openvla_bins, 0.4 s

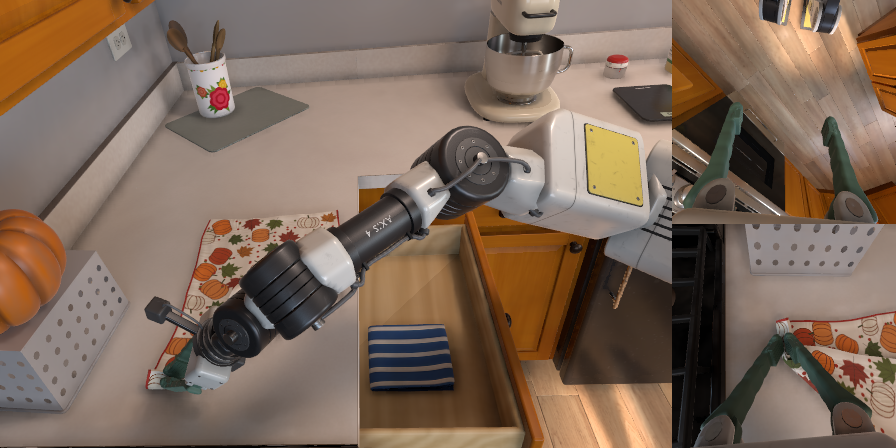R -249 235 745, -60 49 63, 5 -76 64, 2. L 499 369 535, 9 79 61, 68 40 -61, 124. Camera 1561, -8 -79 -61

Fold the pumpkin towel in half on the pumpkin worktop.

128 128 128 128 128 128 61 128 128 128 128 128 128 255
